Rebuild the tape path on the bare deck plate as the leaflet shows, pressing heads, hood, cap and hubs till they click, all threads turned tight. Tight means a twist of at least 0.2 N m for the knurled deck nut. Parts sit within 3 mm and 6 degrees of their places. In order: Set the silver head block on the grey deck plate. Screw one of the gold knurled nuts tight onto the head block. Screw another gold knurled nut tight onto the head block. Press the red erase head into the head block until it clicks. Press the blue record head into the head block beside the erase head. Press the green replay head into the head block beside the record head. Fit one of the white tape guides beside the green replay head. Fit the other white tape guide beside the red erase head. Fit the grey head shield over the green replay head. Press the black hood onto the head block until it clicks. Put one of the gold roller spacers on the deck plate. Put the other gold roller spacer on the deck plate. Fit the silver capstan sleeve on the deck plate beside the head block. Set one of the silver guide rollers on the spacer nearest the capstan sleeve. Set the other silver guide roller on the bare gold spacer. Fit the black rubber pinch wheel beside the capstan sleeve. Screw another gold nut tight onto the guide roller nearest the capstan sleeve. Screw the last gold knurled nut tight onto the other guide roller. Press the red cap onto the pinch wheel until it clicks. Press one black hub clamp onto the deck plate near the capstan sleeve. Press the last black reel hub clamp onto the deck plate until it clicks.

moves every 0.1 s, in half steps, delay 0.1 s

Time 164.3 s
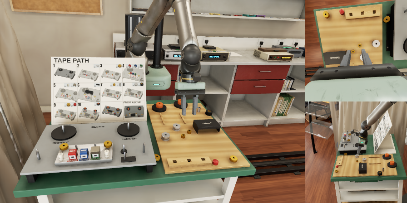C526 R542598426505596471401500483033e519483509

R583530546515500502500
R572536539513500502500
R546540522
R521538506
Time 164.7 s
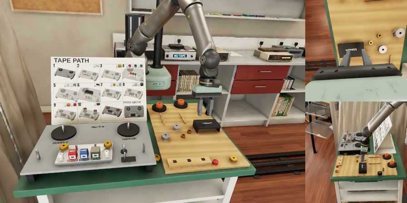C526 R560604436503598482401499483033e530489511

R506522500502500499500
R502506499
hold
hold
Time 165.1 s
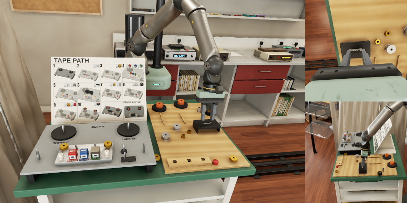C526 R563610437502599483401500483033e532493509

R500500500500500500540
R500500500500500500540
R500500500500500500540
R500500500500500500537
